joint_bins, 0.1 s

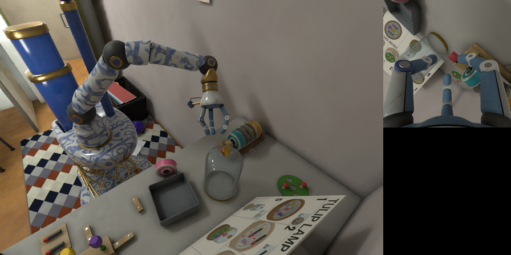R joints -41 36 10 71 -53 79 -14, 572 282 107, 55 -47 -70, 33 88 -33, 45, tips 0 -30 146, 27 15 146, -27 16 146. Torso joints 287. Camera 863 -148 611, -50 53 -69, 73 68 -1

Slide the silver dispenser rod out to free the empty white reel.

130 130 128 128 128 124 131 59 128 128 128 128 128 128 128 128 128 128
